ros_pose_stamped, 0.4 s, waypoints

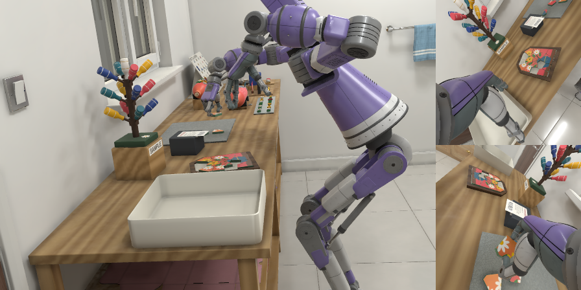R 529 -181 105, -3 -10 -99, 27 96 -11, 26, tips 16 19 107, 16 75 107, 6 45 62, -10 43 56. L 231 412 285, -27 18 -94, -94 16 30, 96, tips 15 12 123, 21 -106 124, 4 -106 125, -12 -107 122. Base. Camera -87 1833 560, 28 -92 -27, -96 -26 -11
right_pose: {position: {x: 0.5291, y: -0.1814, z: 0.1050}, orientation: {x: -0.135, y: -0.989, z: 0.053, w: 0.007}}
right_gripper: {position: 0.0265}
right_thumb: {thumb_x: 0.0165, thumb_y: 0.0187, thumb_z: 0.1071}
right_index: {index_x: 0.0162, index_y: 0.0752, index_z: 0.1073}
right_middle: {middle_x: 0.0065, middle_y: 0.0451, middle_z: 0.0625}
right_ring: {ring_x: -0.0100, ring_y: 0.0428, ring_z: 0.0557}
left_pose: {position: {x: 0.2314, y: 0.4122, z: 0.2853}, orientation: {x: 0.626, y: -0.762, z: -0.160, w: 0.047}}
left_gripper: {position: 0.0960}
left_thumb: {thumb_x: 0.0151, thumb_y: 0.0120, thumb_z: 0.1231}
left_index: {index_x: 0.0211, index_y: -0.1057, index_z: 0.1242}
left_middle: {middle_x: 0.0040, middle_y: -0.1062, middle_z: 0.1253}
left_ring: {ring_x: -0.0125, ring_y: -0.1069, ring_z: 0.1215}
base: {forward: 0.0000, left: 0.0000, turn_left: 0.000}

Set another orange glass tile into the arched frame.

right_pose: {position: {x: 0.5100, y: -0.0216, z: 0.1180}, orientation: {x: -0.301, y: -0.953, z: 0.045, w: 0.015}}
right_gripper: {position: 0.0113}
right_thumb: {thumb_x: 0.0164, thumb_y: 0.0284, thumb_z: 0.1038}
right_index: {index_x: 0.0173, index_y: 0.0652, index_z: 0.1043}
right_middle: {middle_x: 0.0065, middle_y: 0.0443, middle_z: 0.0630}
right_ring: {ring_x: -0.0100, ring_y: 0.0429, ring_z: 0.0556}
left_pose: {position: {x: 0.2317, y: 0.4122, z: 0.2850}, orientation: {x: 0.626, y: -0.762, z: -0.159, w: 0.047}}
base: {forward: 0.0001, left: -0.0001, turn_left: 0.000}
